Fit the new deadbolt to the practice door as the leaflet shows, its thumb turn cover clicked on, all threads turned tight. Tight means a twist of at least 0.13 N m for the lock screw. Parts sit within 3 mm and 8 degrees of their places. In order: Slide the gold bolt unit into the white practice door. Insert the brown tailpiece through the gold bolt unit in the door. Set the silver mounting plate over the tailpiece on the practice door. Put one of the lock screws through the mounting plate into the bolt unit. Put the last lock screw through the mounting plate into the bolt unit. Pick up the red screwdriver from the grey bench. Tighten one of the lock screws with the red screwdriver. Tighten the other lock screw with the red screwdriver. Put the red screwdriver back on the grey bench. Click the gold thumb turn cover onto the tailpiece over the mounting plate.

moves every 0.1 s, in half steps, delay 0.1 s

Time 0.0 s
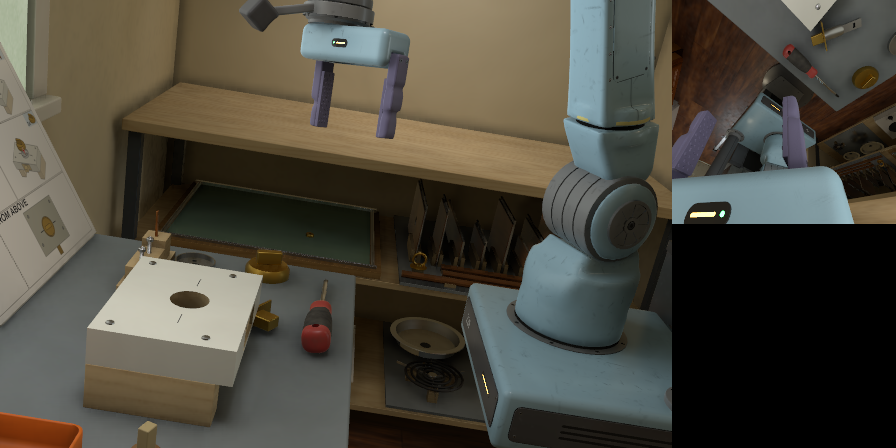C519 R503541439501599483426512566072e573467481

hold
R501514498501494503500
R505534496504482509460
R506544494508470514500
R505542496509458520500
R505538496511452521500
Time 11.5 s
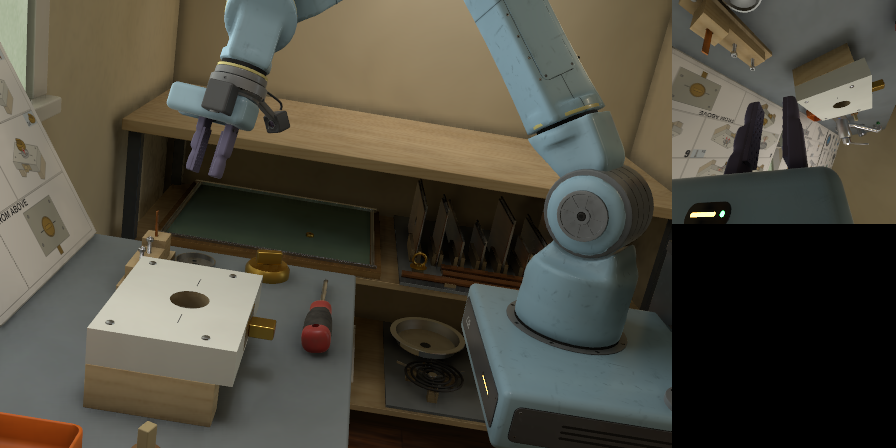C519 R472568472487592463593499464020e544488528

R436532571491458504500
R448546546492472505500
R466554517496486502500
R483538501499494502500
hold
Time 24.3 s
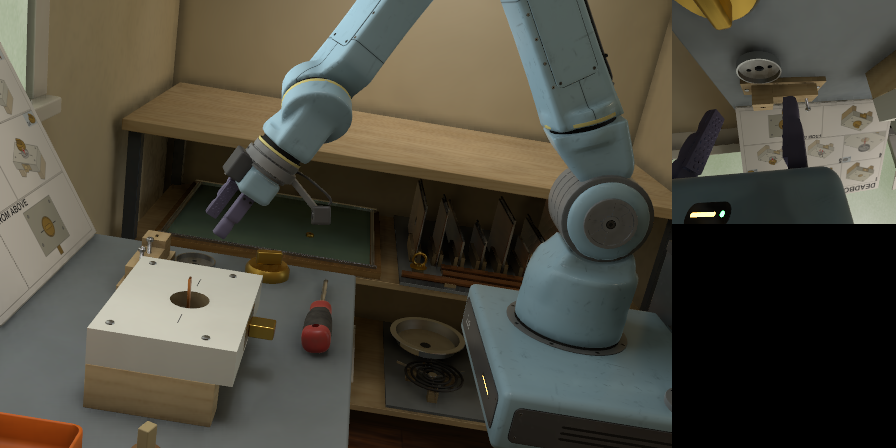C519 R476589477452587487526500404063e548477494

hold
R500500500
hold
R497506498
R494516491
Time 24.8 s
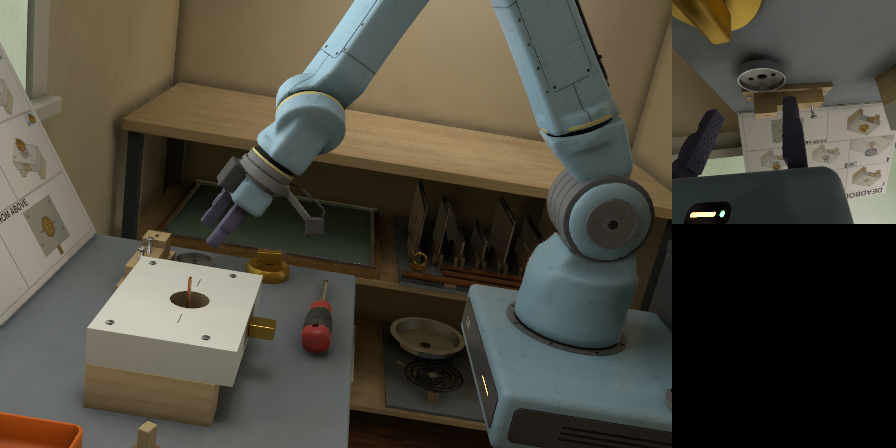C519 R475592477451586488525500403063e545479492

R489528487
R488532488
R486530492
R487526494
R489520495500502500460
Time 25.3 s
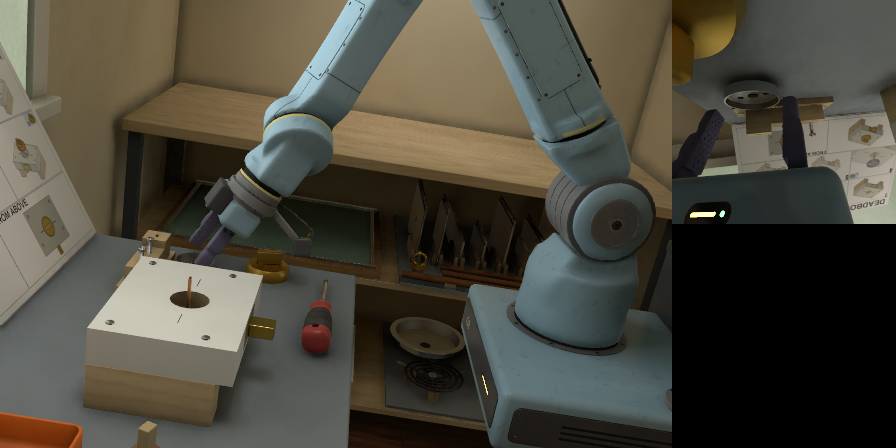C519 R472599474451586488525500403063e538484488

R493512503500502500460
R497504505500500500460
R500500504500500500460
R500500500500500500490
R500500500500500500490
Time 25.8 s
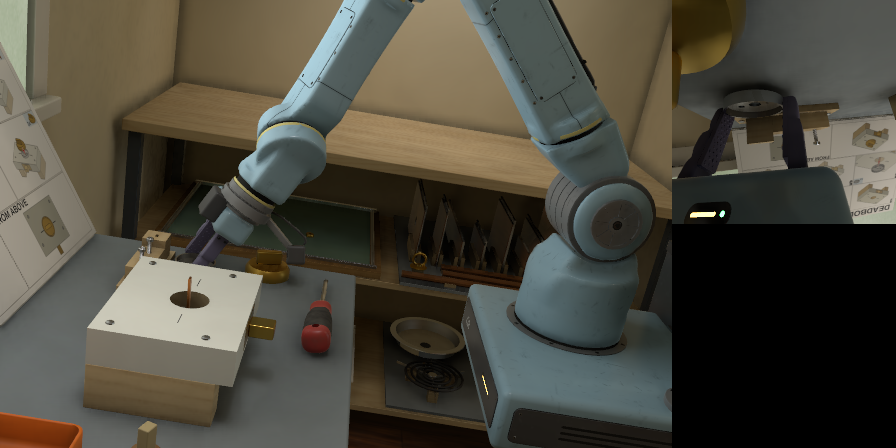C519 R471601475451587488524500403052e536486488

R500500500500500500490
hold
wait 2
R500470496
R502440485
R506426456500504500500
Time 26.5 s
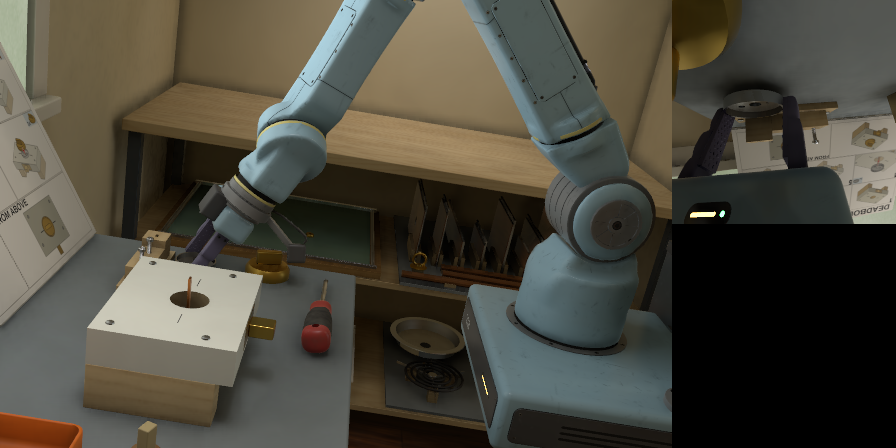C519 R470599474451587488524500403051e538485488

R507428427501508498500
R509436409501512498500e552476431
R509442405500514500500
R507450401500514500500
R510456396500516500500
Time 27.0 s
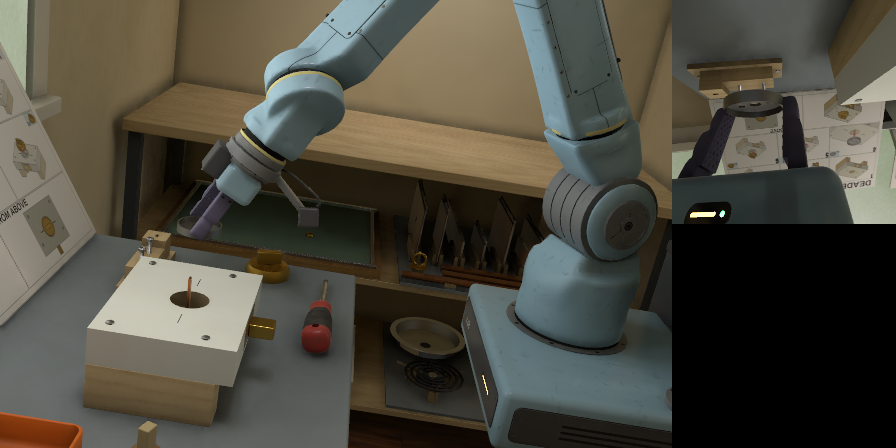C519 R472581456451587492516500401051e552477475

R509460393499516502500e531504434
R509466393499514502500e524508442
R510476391500514500500
R511486390500512500500
R508506414499508502500
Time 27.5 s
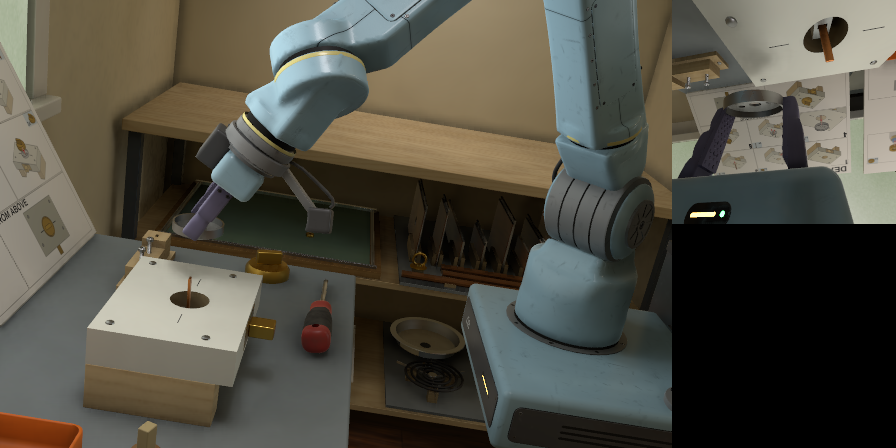C519 R475570426450587499502500400051e560478456

R504524439
R502522471
R501508491500500500500
R500500500
hold
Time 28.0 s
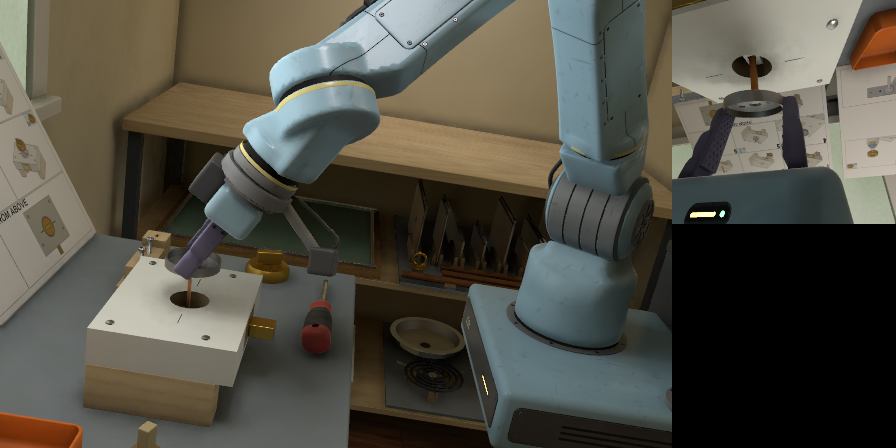C519 R476573412449586501498500400051e560483446

R500502500
R500510500
R498522499
R500528500501502498500
R502530501
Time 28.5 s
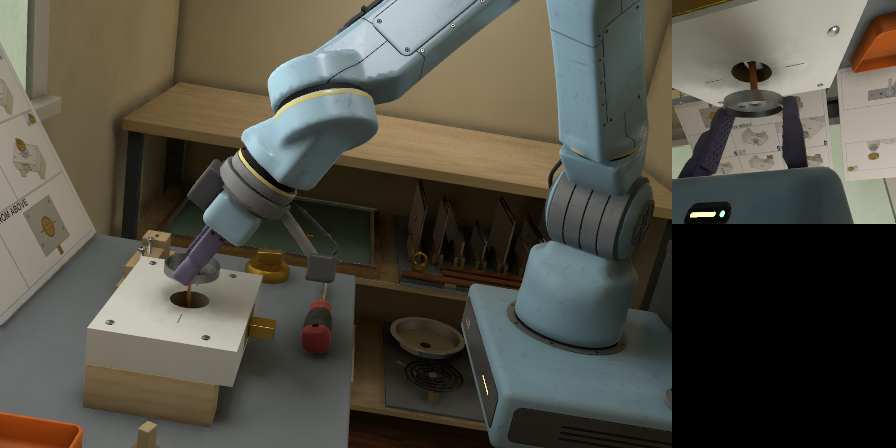C519 R476576412449586501498500400051e559484445

R502528501
R500526500
R501514498
hold
R500504500
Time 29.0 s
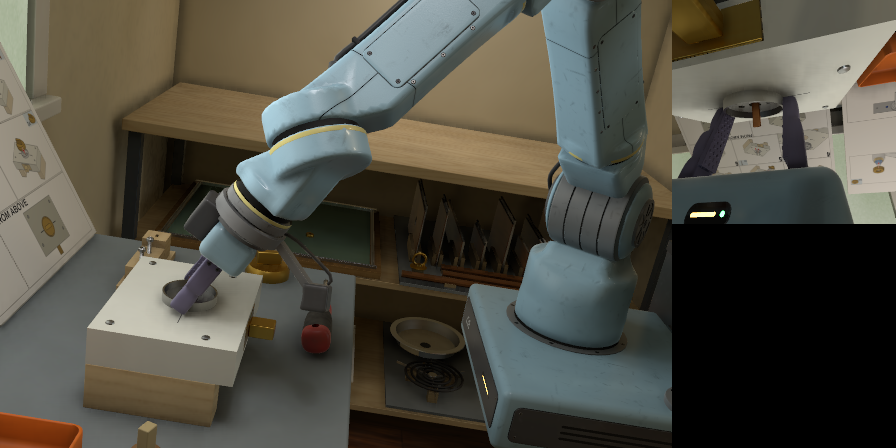C519 R476582412450586502497501400051e558487442

hold
R500504500500500500512
hold
hold
R498504503500500500500
hold
